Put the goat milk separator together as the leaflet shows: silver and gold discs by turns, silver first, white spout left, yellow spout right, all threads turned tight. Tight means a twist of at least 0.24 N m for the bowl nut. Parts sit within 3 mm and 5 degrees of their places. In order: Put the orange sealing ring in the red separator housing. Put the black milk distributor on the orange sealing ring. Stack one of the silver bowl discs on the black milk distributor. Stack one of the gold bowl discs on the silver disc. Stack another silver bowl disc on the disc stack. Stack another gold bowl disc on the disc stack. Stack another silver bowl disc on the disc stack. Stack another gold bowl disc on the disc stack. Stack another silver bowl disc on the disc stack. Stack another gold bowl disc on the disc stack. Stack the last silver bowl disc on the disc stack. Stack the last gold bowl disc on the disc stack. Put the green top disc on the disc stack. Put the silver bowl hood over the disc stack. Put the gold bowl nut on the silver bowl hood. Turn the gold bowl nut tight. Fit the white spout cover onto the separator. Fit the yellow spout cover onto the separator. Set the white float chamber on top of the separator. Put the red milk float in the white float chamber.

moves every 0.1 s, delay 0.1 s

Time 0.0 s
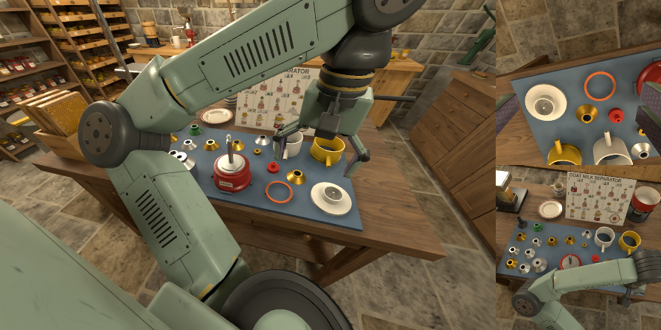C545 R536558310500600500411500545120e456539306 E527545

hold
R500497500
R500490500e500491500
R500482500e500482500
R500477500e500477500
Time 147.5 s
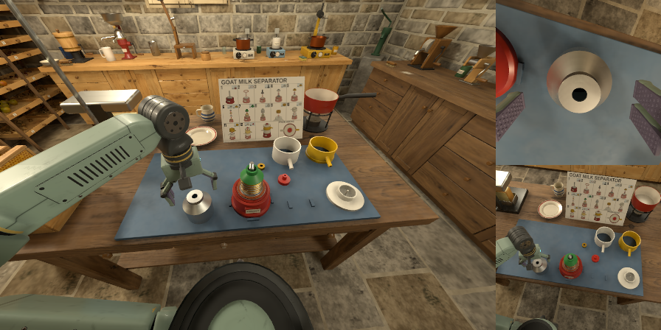C545 R464602323500600499406500465111e415554248 E495545

R500533499
R500524500
R500516500
R500508500
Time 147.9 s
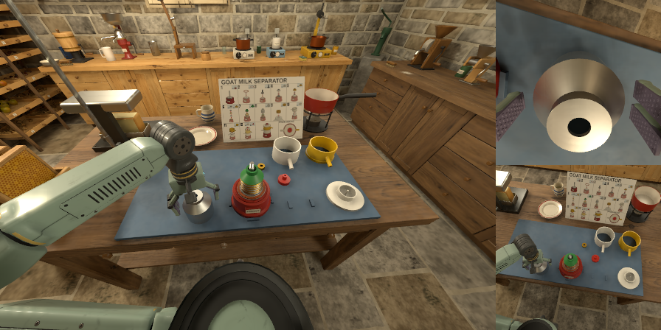C545 R464615323500600499406500465111e414560248 E495545

hold
hold
R500500500500501500460
R500500500500501500460
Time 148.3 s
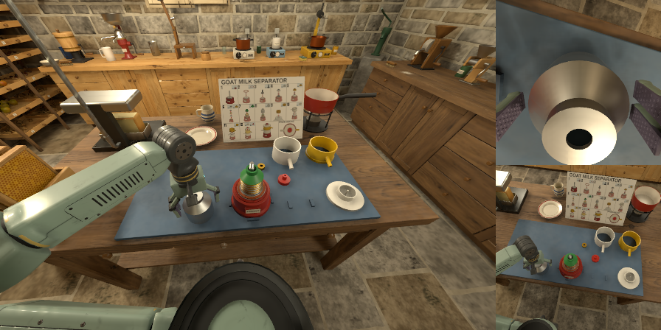C545 R464617323500600500406500465111e413561248 E495545

R500500500500500500460
R500500500500500500460
R500500500500500500460
R500500500500500500460
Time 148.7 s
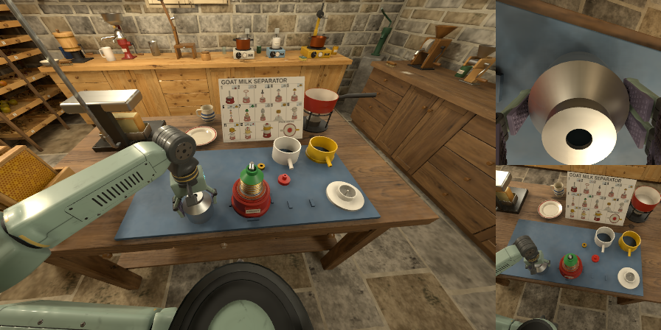C545 R464617323500600500406500466089e413561248 E495545

R500500500500500500490
R500500500500500500490
R500500500500500500490
hold
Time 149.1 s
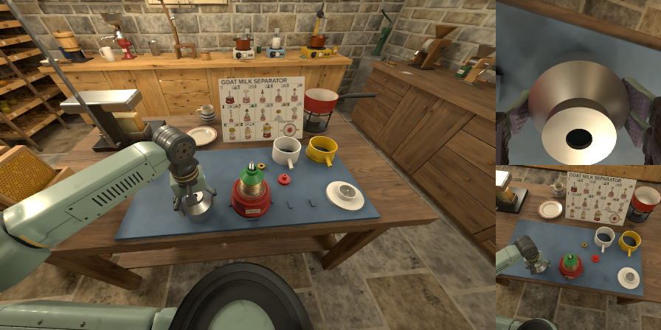C545 R464617323500600500406500466089e413561248 E495545

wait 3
R500493500
R501485500
R506471502
R513460504e506475511
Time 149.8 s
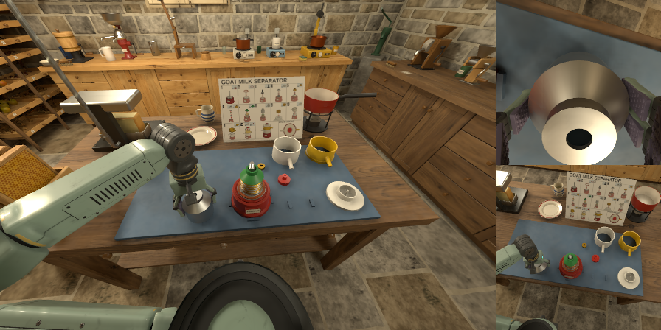C545 R464615323500600500406500466089e414560248 E495545

R518452505e509469515
R521451505
R522450506
R522450506
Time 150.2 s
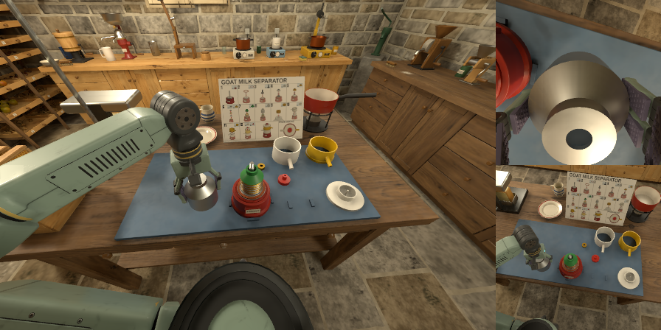C545 R470597325500600500406500466089e417549254 E495545

R523449506
R523450506e512483527
R523451507e513484529
R524454507e517478525
